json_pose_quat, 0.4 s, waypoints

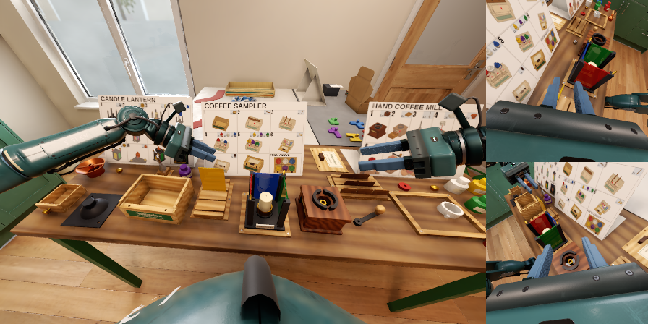R 430 -263 260, 40 74 -55, 88 -47 0, 55. L 494 131 199, 17 -80 -57, -98 -22 2, 26. Base. Camera 114 6 502, 76 5 -65, 7 -100 0
{"right": {"position": [0.430, -0.263, 0.260], "rotation": [0.243, -0.754, -0.452, -0.410], "gripper": 0.055}, "left": {"position": [0.494, 0.131, 0.199], "rotation": [0.297, 0.696, -0.550, 0.353], "gripper": 0.026}, "base": [0.000, 0.000, 0.000]}

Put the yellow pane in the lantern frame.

{"left": {"position": [0.499, 0.165, 0.178], "rotation": [0.333, 0.634, -0.621, 0.320]}}
